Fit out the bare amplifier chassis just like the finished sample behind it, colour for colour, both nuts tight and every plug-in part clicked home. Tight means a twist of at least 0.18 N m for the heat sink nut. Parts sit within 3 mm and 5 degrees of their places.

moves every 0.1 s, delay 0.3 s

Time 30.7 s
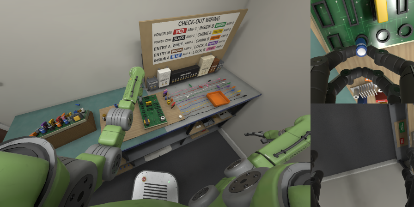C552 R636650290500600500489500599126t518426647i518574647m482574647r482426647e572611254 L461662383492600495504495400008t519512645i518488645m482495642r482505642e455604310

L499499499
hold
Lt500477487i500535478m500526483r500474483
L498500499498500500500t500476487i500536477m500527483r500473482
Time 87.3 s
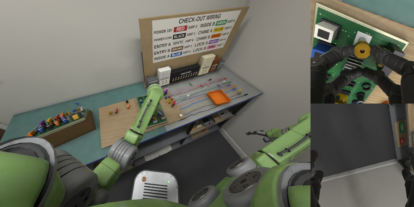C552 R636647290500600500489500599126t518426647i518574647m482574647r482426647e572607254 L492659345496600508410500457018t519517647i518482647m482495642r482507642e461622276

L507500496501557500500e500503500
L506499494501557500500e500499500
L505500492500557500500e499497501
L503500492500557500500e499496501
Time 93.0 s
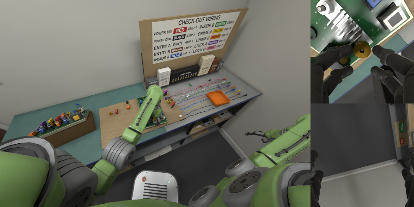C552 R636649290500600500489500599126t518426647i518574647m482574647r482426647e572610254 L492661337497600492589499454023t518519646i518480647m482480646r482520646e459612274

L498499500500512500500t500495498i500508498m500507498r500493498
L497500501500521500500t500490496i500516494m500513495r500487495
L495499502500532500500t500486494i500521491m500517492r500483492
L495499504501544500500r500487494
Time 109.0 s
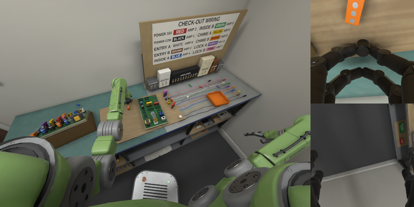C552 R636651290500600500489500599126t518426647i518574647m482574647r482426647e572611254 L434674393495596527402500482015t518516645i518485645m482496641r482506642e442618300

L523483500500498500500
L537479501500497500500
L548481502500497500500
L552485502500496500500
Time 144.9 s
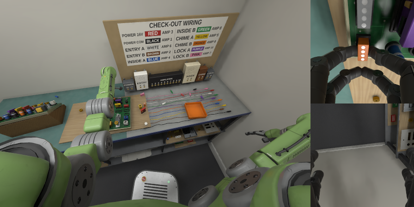C552 R636648290500600500489500599126t518426647i518574647m482574647r482426647e572608253 L403665391473596497514500401011t518514645i518487645m482493644r482506643e433599317

L500488498t500510501i500491501m500488502r500513502e501496501
L500478498t500516502i500483501m500481503r500521504e501493501
L503474498500502500500t500513501i500486501m500481503r500520503
L509475496500505501500r500514502
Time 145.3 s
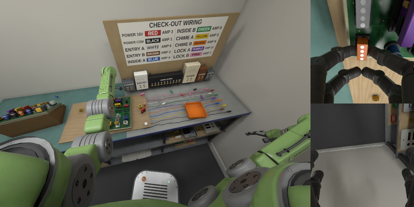C552 R636648290500600500489500599126t518426647i518574647m482574647r482426647e572608253 L403663391473596497514500401019t518518645i518483645m482489643r482509643e433599317

L527479493500514501500t501502500
L546486491499523501500m500497500
L556495494499528502500
L559503501500530502500r500501500
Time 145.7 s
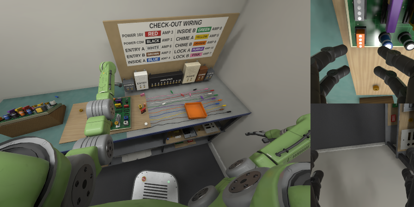C552 R636648289500600500489500599126t518426647i518574647m482574647r482426647e572608253 L409653390472596500503501400045t518530646i518469646m482471646r482529647e437599313

L558509509500530501500
L556513517500530501500
L554515525501531501500
L552515531501531501500
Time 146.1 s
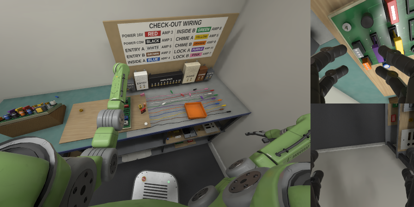C552 R636648290500600500489500599126t518426647i518574647m482574647r482426647e571608254 L433653391472595513460501408045t519531646i518469646m482470646r482530647e448606307

L548513536502529501500
L543512538502526500500
L528512526502518500500
L512511512502509500500
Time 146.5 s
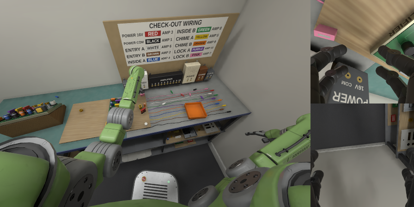C552 R636648290500600500489500599126t518426647i518574647m482574647r482426647e571608253 L457660404478594525424499436045t519531646i518469646m482469646r482531647e457605312

L502507503
hold
L498499499501500499500
hold
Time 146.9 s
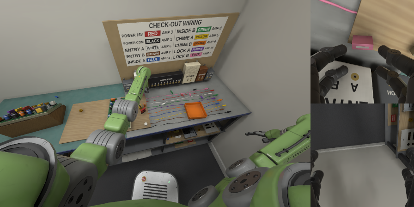C552 R636648289500600500489500599126t518426647i518574647m482574647r482426647e571608253 L465665412482594529414499450045t519531646i518469646m482469646r482531647e460602317

L499501500t500498500i500502500m500502500r500497500
L497506502500501500500t500492500i500508500m500508500r500492500
L495511503500503499500t500489500i500512500m500511500r500488500
L496510502t500489500i500512500m500511500r500488500
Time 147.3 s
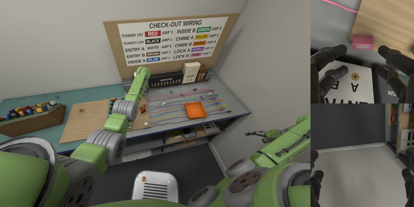C552 R636648290500600500489500599126t518426647i518574647m482574647r482426647e571608253 L465665412483594530414500450045t519530646i518469646m482470646r482530647e460602318

L498507500t500498500i500501500m500501500r500499500
Lt500494498i500509497m500505498r500494497
Lt500493497i500510496m500506497r500494496
Lt500489497i500517495m500511497r500488496
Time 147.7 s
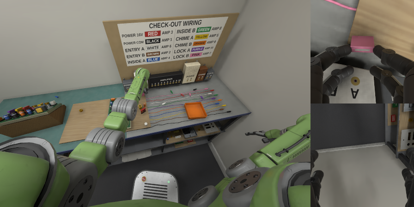C552 R636648290500600500489500599126t518426647i518574647m482574647r482426647e571608254 L464668414484594530412501452031t519523647i518476647m482480646r482519647e459602320

Lt500488496i500517495m500510497r500490497
Lt500487496i500517495m500508498r500492498
L498499496500498500500t500487496i500517495m500506498r500495499
L495494490500490500500i500518495m500504499r500496499
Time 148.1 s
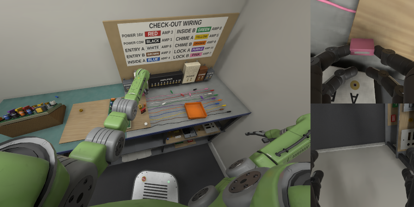C552 R636648290500600500489500599126t518426647i518574647m482574647r482426647e571608253 L464669414484594530412501452028t519522646i518478646m482489643r482510643e459602319

L492490482500480500500t500486495i500520493m500504498r500496498
L488488472500469500500t500485495i500522493m500505498r500495498
L484489465500459500500i500523491m500506497r500494497e501505491
L482489462499454500500t499483494i500524491m500507497r500493497
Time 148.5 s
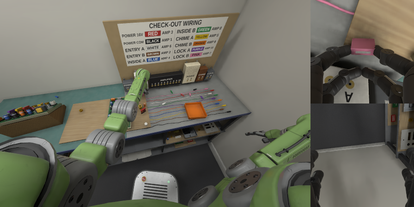C552 R636648289500600500489500599126t518426647i518574647m482574647r482426647e571608253 L462667410480594527421501439027t519521646i518478646m482493642r482506642e460603316

L482489463499454500500t499482493i500526490m500508496r500492496
L483490465499454500500i500527489m500509495r500491495
L483490466498454500500t500480492i500528488m500510495r500490495
L483490467498453500500i500529488m500511495r500489495e492486503
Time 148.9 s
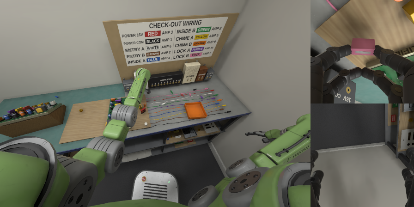C552 R636648290500600500489500599126t518426647i518574647m482574647r482426647e571608253 L455663394468594510473501404027t518521647i518478646m482493642r482505641e459604312

Re500501501 L484489468499453500500t501478491i500531487m500512494r500488494e490490503
L485488471499454500500i500531486m500513493r500487493
L485488472498454500500t500477490i500532485m500514492r500486492e485489502
Re501502501 L485490473498453500500i500533485m500515492r500485492e483494500
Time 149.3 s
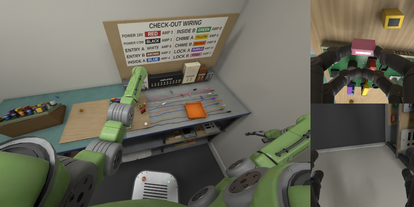C552 R636649290500600500489500599126t518426647i518574647m482574647r482426647e571609253 L448659379470594487541501409026t518521647i518478646m482494641r482505641e456600311

L485493476499453500500t500475489i500534484m500516491r500484491
L485500479499454500500t500475488i500535483m500517490r500483490e480494495
L486508480499456499500t500474487i500536482m500518489r500482489e481507493
L488513485499464499500t500473487i500537481m500519489e484508493
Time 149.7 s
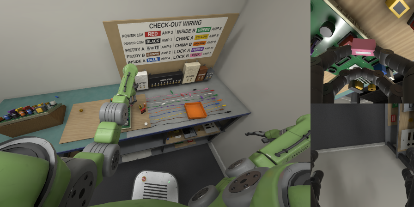C552 R636649290500600500489500599126t518426647i518574647m482574647r482426647e572610253 L443656368486594470590500457026t518521646i518478646m482494641r482504641e448595309

L491514490499474500500i500538480m500520488r500481488
L496510494499486500500
L499503498t500476489i499535483m500517491r500484491
Lt500478491i499532486m500514493r500487493
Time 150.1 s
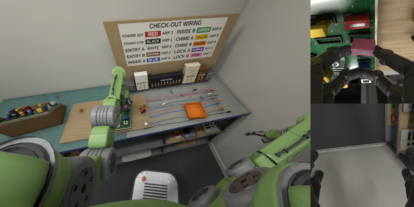C552 R636649290500600500489500599126t518426647i518574647m482574647r482426647e572609254 L439660362504594466599500510026t519520646i518478646m482494641r482504641e442598306

Lt500485494i499523491m500505498r500496498
Lt500487495i499520493m500502499r500498499
L500499499499501504500m500503499
L500499499498502508500t499485495
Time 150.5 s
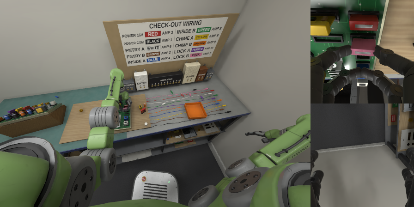C552 R636649290500600500489500599126t518426647i518574647m482574647r482426647e572609253 L439661361505594466599500514026t519521646i518478646m482494641r482505641e441598305

L500500500
L500502499500500502500
L499505499
L499508498
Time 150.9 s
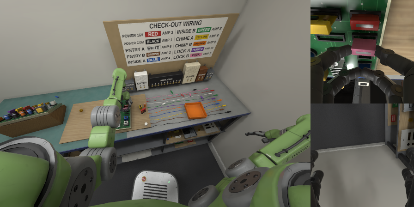C552 R636649290500600500489500599126t518426647i518574647m482574647r482426647e572609253 L439661361498593464599507512027t518522647i518478646m482493642r482506641e443598307

L499508498
L499510498t501481493i499524491m500508496r500492496
L499511498t501478491i499529488m500512494r500489494
L498511498t501476490i499532486m500515492r500485492
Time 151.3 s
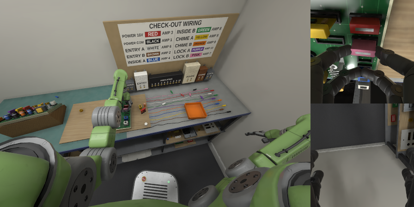C552 R636649290500600500489500599126t518426647i518574647m482574647r482426647e572609254 L438663362497594465599507512028t518522647i518478646m482493642r482506641e443599307

L498512497t500473488i499536483m500518490r500482490
Lt500471486i500540479m500521487r500479487
Lt500470485i500542478m500523486r500478486
hold
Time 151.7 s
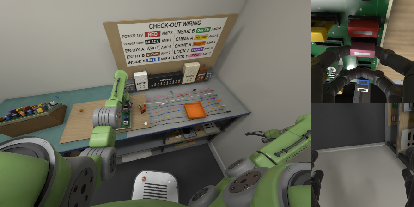C552 R635649290500600500489500599126t518426647i518574647m482574647r482426647e571610255 L438664363497594466599508512028t518522646i518477646m482494641r482505641e443601308

Lm500522486
hold
L498501500500500500500
L498501499499500500500
L497503497498500499500
L497502496
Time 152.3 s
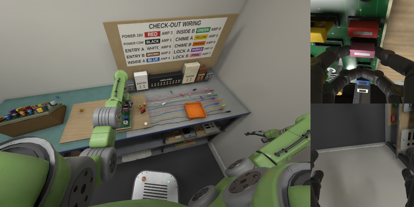C552 R635649290500600500489500599126t518426647i518574647m482574647r482426647e571610255 L438664363497594467599508513029t517522646i518477646m482494641r482504641e443600308

L498501496
hold
hold
L498501497
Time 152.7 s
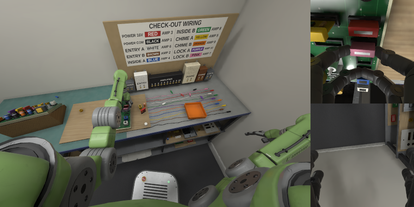C552 R636649290500600500489500599126t518426647i518574647m482574647r482426647e571609254 L438664362498594466599507513029t518522646i518477646m482494641r482504641e443600306

L498500496498500501500
L498499496
L498497497
L497496497499500500500
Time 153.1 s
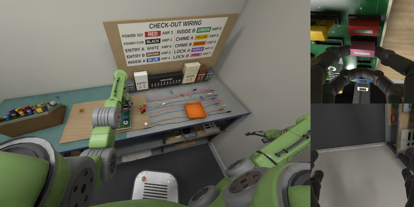C552 R636649290500600500489500599126t518426647i518574647m482574647r482426647e572609253 L439664362498594465599507513029t518523646i518477646m482494641r482504641e443599306

L497496497
L498496498e500500502
Lt500475490i500535484m500515492r500485492e500501502
Lt500481494i500526490m500507497r500493497
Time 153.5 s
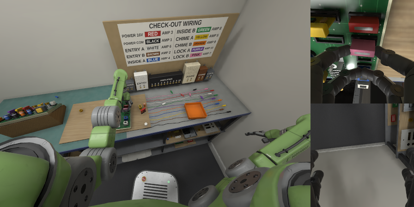C552 R636649289500600500489500599126t518426647i518574647m482574647r482426647e572609253 L438662361497593464599508512029t518522646i518477646m482494641r482504641e443598306

Lt500484495i501522493m500503499r500498499
Lr500497499
L500499499501500500500
L501498499504499501500
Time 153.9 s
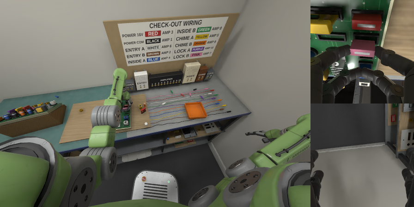C552 R636648290500600500489500599126t518426647i518574647m482574647r482426647e572609253 L438661361497593464599508512030t518523647i518477646m482494642r482505641e443598307

L502498499507499501500
L502498499506499501500
hold
hold
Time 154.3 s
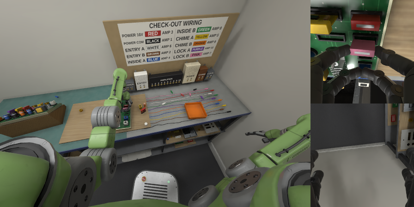C552 R636648290500600500489500599126t518426647i518574647m482574647r482426647e572609253 L439661361497594467599508514030t518523647i518477647m482493642r482506642e444599303

hold
hold
hold
Lt500482494i501525491m500506497r500494497
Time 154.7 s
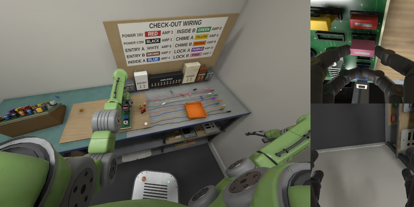C552 R636648290500600500489500599126t518426647i518574647m482574647r482426647e572609254 L439661361496596471599508515030t518523647i518477647m482493642r482506642e444600303

L499499499i501525491r500493497
L499501500500499500500i501525491
L499503500i501525490
L499505499
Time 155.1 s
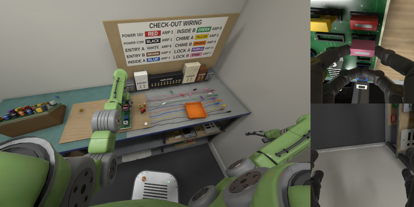C552 R636648290500600500489500599126t518426647i518574647m482574647r482426647e572609253 L439661361496596471599508515030t518523647i518477647m482493642r482506642e444600302

L499507499
L500508499
L500508499t501480493i501527490m500509496r500492496
L500510498t501477490i501532486m500513493r500487493
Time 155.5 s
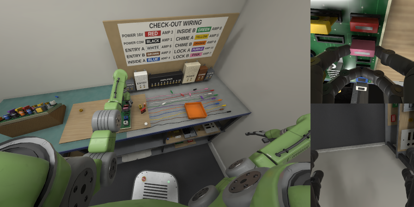C552 R636648290500600500489500599126t518426647i518574647m482574647r482426647e572609253 L439662362497595471598508515030t518523647i518477646m482493642r482505642e444601303

L499512498t501474489i501536483m500517490r500483490
L499513497t501471487i501541479m500520487r500480487
L499513497t501469485i500544477m500524485r500476485
Lt501466483i500548473m500527482r500473482
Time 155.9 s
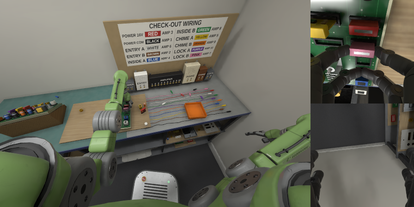C552 R636648290500600500489500599126t518426647i518574647m482574647r482426647e572609254 L439664363496596472598508515029t518522646i518476646m482494642r482505641e444603304

hold
Lr500474482
hold
hold
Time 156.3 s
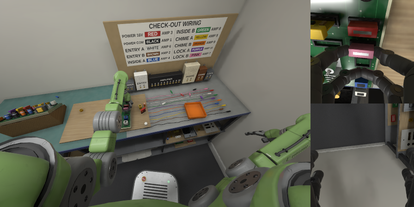C552 R635648290500600500489500599126t518426647i518574647m482574647r482426647e571609255 L439664364496596473598508515029t518521646i518476646m482494641r482504641e443603304

L499501499499500500500
L499501498498500500500
L499502498
L499500497
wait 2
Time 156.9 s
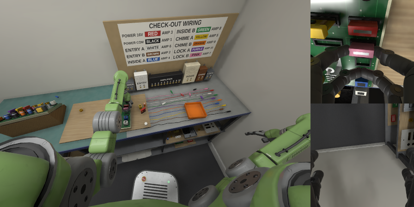C552 R636648290500600500489500599126t518426647i518574647m482574647r482426647e572609254 L439664362496596472599509515029t518521646i518476646m482494641r482504641e444602303

hold
L499500498499499499500
L498498498
L498497498
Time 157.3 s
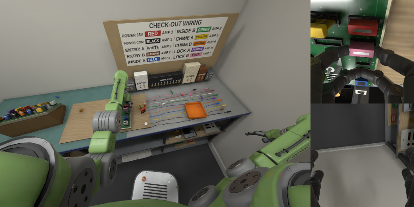C552 R636648290500600500489500599126t518426647i518574647m482574647r482426647e572609254 L439664362496596471599509515029t518521646i518476646m482494641r482504641e444602303

L498496498499500500500
L499496498
L499496499
L499496499t500471487i501541480m500520488r500480488
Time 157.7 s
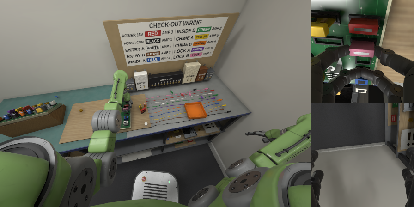C552 R636648290500600500489500599126t518426647i518574647m482574647r482426647e572609253 L439663361497595470599508515029t519522646i518476646m482494641r482504641e444600303

Lt500478491i501533486m500513494r500488494
L500499499t500483494i501525491m500505498r500495498
Li501525491
Li501525491m500506497
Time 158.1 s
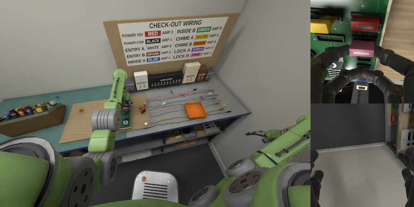C552 R636648290500600500489500599126t518426647i518574647m482574647r482426647e572609253 L439661361497595470599508515029t519521646i518476646m482494641r482504641e444599303

L500500499503500500500
L500500499507501501500
L501501498507501501500i501525491
L500501499i501525491
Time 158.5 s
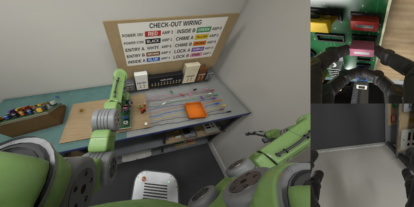C552 R636648290500600500489500599126t518426647i518574647m482574647r482426647e572609253 L439661361497595470599508515030t519522647i518476646m482493642r482505641e444600302

L499504500i502525491
L499507500i502525491
L499508500i502525491
L499510499i502525491
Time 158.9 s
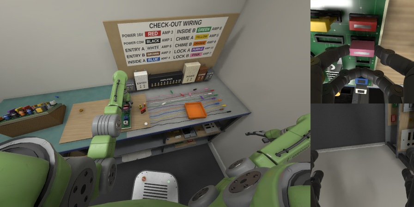C552 R636648290500600500489500599126t518426647i518574647m482574647r482426647e572609254 L439662362496597477599508515030t519522647i518476646m482493642r482505641e444603299

L499513498t500478491i502530488m500511494r500490494
L499515498t500476490i500534485m500515492r500486492
L499516499t500473488i500539482m500519489r500482489
L498516499t500471486i500543479m500523486r500479486
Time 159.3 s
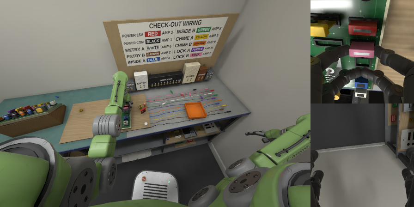C552 R636648290500600500489500599126t518426647i518574647m482574647r482426647e571609254 L439664363495598478599508515030t518522646i518476646m482493642r482505641e444605300

L498516498t501468484i500546475m500526483r500475483
Lt501467484i500548474m500527482r500474482
hold
Lt501468484
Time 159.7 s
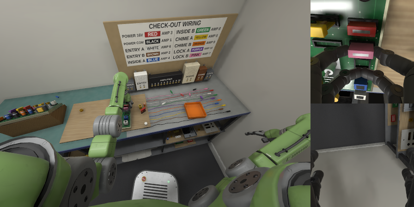C552 R635648291500600500489500599126t518426647i518574647m482574647r482426647e571609255 L439664364495598480599508515029t517520645i518475645m482494641r482504641e444605301

hold
L498502501499500500500
L498503499498500499500
L498504498497500499500
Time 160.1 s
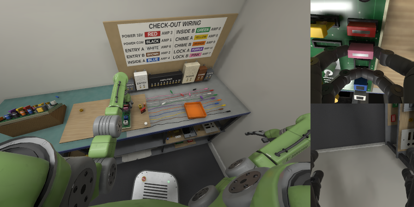C552 R635648291500600500489500599126t518426647i518574647m482574647r482426647e571609255 L439664364495598480599508515029t518520645i518475645m482495641r482504641e444605301

L499502496t500470485i500545477m500523485r500477485
L499501496t500467483i500548473m500526482r500474482
hold
hold
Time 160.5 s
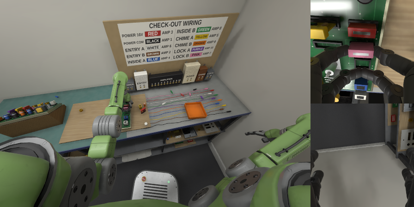C552 R636648290500600500489500599126t518426647i518574647m482574647r482426647e572609254 L439664363496598479599508515029t519521646i518476646m482495641r482504641e444604299

hold
L499501497499500500500
L499499496498500500500
L498498496
L499496497t500469485i500545476m500524485r500476485
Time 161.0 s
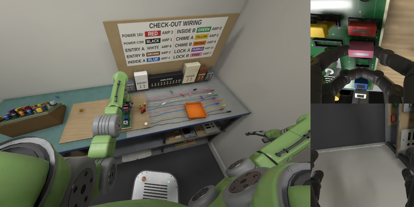C552 R636648290500600500489500599126t518426647i518574647m482574647r482426647e572609254 L439664362496597478599508515029t519521646i518476646m482495641r482504641e444604299

L499496498t500473487i500541480m500520488r500480488
L499495499t500479492i501533487m500512494r500488494
L499496499t500484495i501525492m500505498r500495498
Li501526491
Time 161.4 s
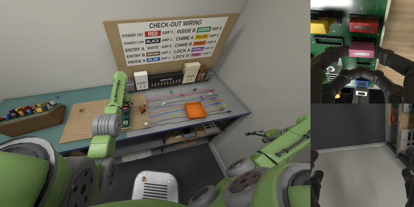C552 R636648290500600500489500599126t518426647i518574647m482574647r482426647e572609254 L439663361496597477599508515028t518520646i518476646m482495641r482504641e444603299

Lt500483494i501526491m500506497
hold
hold
L500500499502501500500
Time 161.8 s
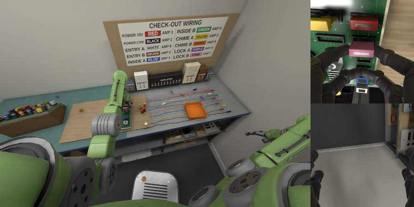C552 R636648290500600500489500599126t518426647i518574647m482574647r482426647e572609254 L439662361496597476599508515030t518522647i518476647m482494642r482505641e444602299

L500500499505502500500
L500501499505502500500
L499502499
L499504500
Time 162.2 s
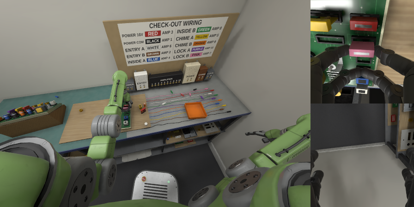C552 R636648290500600500489500599126t518426647i518574647m482574647r482426647e572609253 L439662361495598480599508513030t518522647i518476647m482493642r482505641e444604297

L499507500
L500509500
L499510499i501525491
L499514498t500479492i501530488m500511494r500490495
